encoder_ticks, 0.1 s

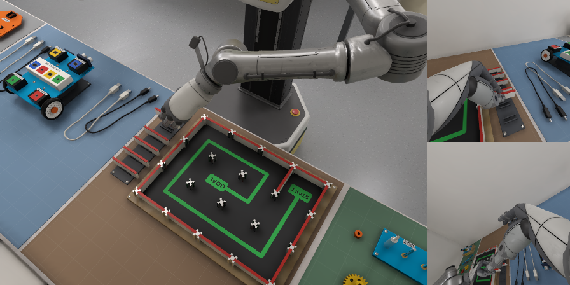R joints 33 50 15 106 -93 68 -109, 597 -247 343, 15 97 -19, 98 -17 -10, 104, tips 9 -10 133, 25 112 135, 7 113 135, -11 113 131. L joints 77 62 -75 106 -117 42 -96, 629 73 74, 0 -51 -86, -100 2 -1, 0, tips 17 -43 133, 18 -58 135, 7 -48 73, -11 -43 65. Torso joints 594. Base. Camera 996 495 739, -45 -34 -82, -58 82 -2
2426,2615,2213,3252,990,2825,811,104,9,-10,133,25,112,135,7,113,135,-11,113,131,2921,2752,1194,3260,719,2528,951,0,17,-43,133,18,-58,135,7,-48,73,-11,-43,65,594,0,0,2048

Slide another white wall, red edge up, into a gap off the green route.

2427,2616,2213,3252,990,2825,812,104,9,-10,133,25,112,135,7,113,135,-11,113,131,2919,2811,1193,3264,765,2506,893,0,20,-74,118,25,-28,117,7,-48,70,-11,-45,62,594,0,0,2048
